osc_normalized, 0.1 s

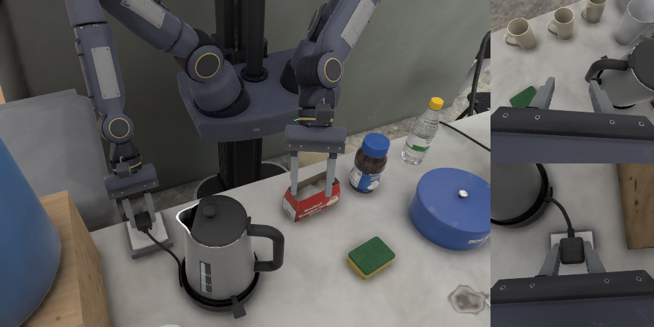R 372 -452 79, 54 0 -84, 0 -100 0, 35. L 554 -131 252, 60 -29 -74, -49 -87 -5, 54. Camera 951 -431 839, -63 26 -73, 37 93 1

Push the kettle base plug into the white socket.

[-0.003, 0.001, -0.002, -0.001, 0.001, -0.008, 1.00, 0.003, -0.001, -0.001, 0.000, 0.000, 0.000, 0.02]
